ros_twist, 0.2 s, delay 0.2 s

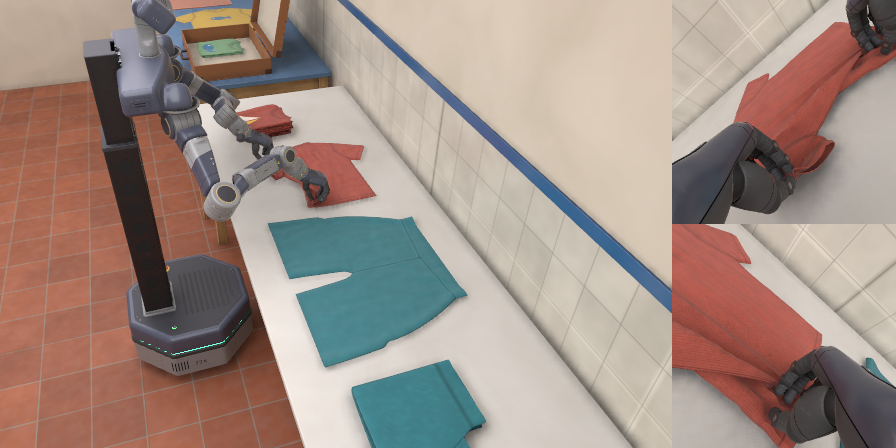R 498 -256 18, 3 1 -100, 100 7 3, 13, tips 16 33 124, 21 61 125, 4 60 125, -12 55 122, -28 57 110. L 371 -20 49, 5 0 -100, -100 1 -5, 0, tips 16 -43 122, 21 -56 125, 4 -55 124, -12 -52 122, -28 -54 110. Base. Camera -13 -1881 1226, 27 74 -62, 94 -33 1

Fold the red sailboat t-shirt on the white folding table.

right_twist: {linear: {x: 0.000, y: 0.000, z: 0.000}, angular: {x: 0.00, y: 0.00, z: 0.00}}
right_gripper: {position: 0.013}
right_thumb: {thumb_x: 0.000, thumb_y: 0.000, thumb_z: 0.000}
right_index: {index_x: 0.000, index_y: 0.000, index_z: 0.000}
right_middle: {middle_x: 0.000, middle_y: 0.000, middle_z: 0.000}
right_ring: {ring_x: 0.000, ring_y: 0.000, ring_z: 0.000}
right_little: {little_x: 0.000, little_y: 0.000, little_z: 0.000}
left_twist: {linear: {x: 0.002, y: 0.001, z: 0.003}, angular: {x: 0.00, y: 0.00, z: 0.00}}
left_gripper: {position: 0.000}
left_thumb: {thumb_x: 0.000, thumb_y: 0.000, thumb_z: 0.000}
left_index: {index_x: 0.004, index_y: 0.006, index_z: -0.001}
left_middle: {middle_x: 0.000, middle_y: 0.000, middle_z: 0.000}
left_ring: {ring_x: 0.000, ring_y: 0.000, ring_z: 0.000}
left_little: {little_x: 0.000, little_y: 0.005, little_z: 0.000}
cmd_vel: {linear: {x: 0.000, y: 0.000}, angular: {z: 0.00}}
